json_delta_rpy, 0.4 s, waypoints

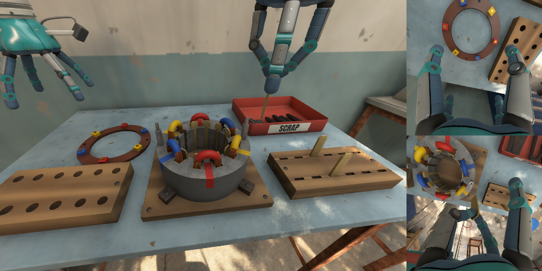R 405 -108 1077, 1 -1 -100, -39 -92 1, 0, tips 0 -6 122, 78 0 121, 0 6 122, -75 0 122. L 489 323 1017, -1 0 -100, -39 -92 0, 126, tips 0 73 123, 73 0 123, 0 -72 123, -73 0 123. Base. Head 0 36. Camera 164 0 1128, 81 0 -58, 0 -100 0

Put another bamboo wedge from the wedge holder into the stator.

{"right": {"position": {"x": 5.9, "y": 45.2, "z": -13.7}, "rotation": {"roll": 0.4, "pitch": 0.2, "yaw": 13.1}, "thumb": {"thumb_x": 0.0, "thumb_y": 15.0, "thumb_z": -10.2}, "index": {"index_x": -0.3, "index_y": 0.0, "index_z": 0.1}, "middle": {"middle_x": 0.0, "middle_y": -20.9, "middle_z": -14.9}, "ring": {"ring_x": 0.4, "ring_y": 0.0, "ring_z": 0.2}}, "left": {"position": {"x": -0.6, "y": 0.3, "z": -0.1}, "thumb": {"thumb_x": 0.0, "thumb_y": -0.9, "thumb_z": 0.6}, "middle": {"middle_x": 0.0, "middle_y": 0.1, "middle_z": 0.5}, "ring": {"ring_x": 0.4, "ring_y": 0.0, "ring_z": 0.1}}}
